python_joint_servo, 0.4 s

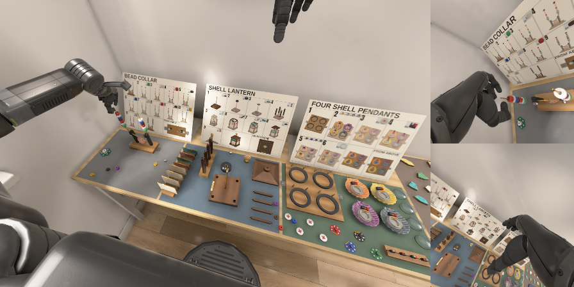R joints 128 14 -78 83 -91 102 -112, 437 0 579, 0 0 -100, 100 0 0, 96, tips 15 -12 123, 21 106 124, 4 106 125, -13 107 122, -28 104 102. L joints 90 76 -92 86 57 -64 37, 493 582 238, -10 22 -97, -91 -41 0, 13, tips 17 -27 107, 17 -67 107, 6 -44 73, -10 -40 63, -22 -40 57. Torso joints 348. Base. Head 15 49. Camera 71 23 656, 63 17 -76, 25 -97 0
right.servo_j([2.235, 0.252, -1.369, 1.443, -1.586, 1.776, -1.952])
right.gripper.move(0.096)
right.move_thumb(0.015, -0.012, 0.123)
right.move_index(0.021, 0.106, 0.124)
right.move_middle(0.004, 0.106, 0.125)
right.move_ring(-0.013, 0.107, 0.122)
right.move_little(-0.028, 0.104, 0.102)
left.servo_j([1.569, 1.334, -1.608, 1.497, 0.996, -1.125, 0.650])
left.gripper.move(0.013)
left.move_thumb(0.017, -0.027, 0.107)
left.move_index(0.017, -0.067, 0.107)
left.move_middle(0.006, -0.044, 0.073)
left.move_ring(-0.010, -0.040, 0.063)
left.move_little(-0.022, -0.040, 0.057)
torso.move(0.348)
base.move(0.000, 0.000, 0.000)
head.move(0.258, 0.856)

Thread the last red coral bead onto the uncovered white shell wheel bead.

left.servo_j([1.576, 1.335, -1.568, 1.705, 0.976, -1.222, 0.726])
left.move_thumb(0.017, -0.028, 0.107)
left.move_middle(0.006, -0.044, 0.074)
left.move_ring(-0.010, -0.040, 0.066)
left.move_little(-0.021, -0.039, 0.060)
head.move(0.257, 0.855)
